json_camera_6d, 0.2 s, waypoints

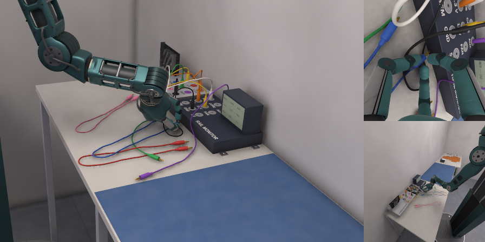R -24 0 1449, 47 42 78, 87 -10 -48, 14, tips 0 -16 152, 13 8 152, -13 8 152. Base. Camera 677, 6 -89 -45
{"arm": {"position": [-0.024, 0.000, 1.449], "rotation": [0.122, -0.903, 0.411, 0.874, -0.098, -0.476], "gripper": 0.014, "thumb": [0.000, -0.016, 0.152], "index": [0.013, 0.008, 0.152], "middle": [-0.013, 0.008, 0.152]}, "base": [0.000, 0.000, 0.000]}

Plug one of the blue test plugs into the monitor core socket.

{"arm": {"position": [-0.024, 0.002, 1.450], "rotation": [0.122, -0.903, 0.411, 0.873, -0.099, -0.477], "gripper": 0.017, "thumb": [0.000, -0.017, 0.152], "index": [0.015, 0.008, 0.152], "middle": [-0.015, 0.009, 0.152]}, "base": [0.000, 0.000, 0.000]}
